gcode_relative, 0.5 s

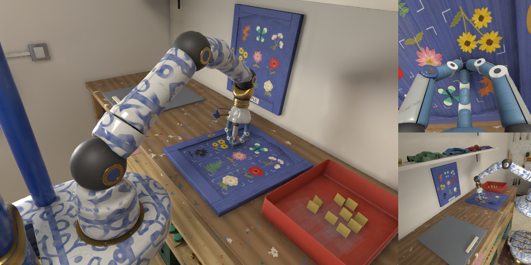R 585 117 32, -14 -8 -99, 79 59 -16, 8, tips 0 -12 147, 10 6 147, -10 6 147. Base. Camera -29 -462 593, 51 68 -53, 81 -59 3

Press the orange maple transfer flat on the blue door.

G91 G1 X4.0 Y0.2 Z-4.3 A0.0 B0.0 C0.0 S7.9
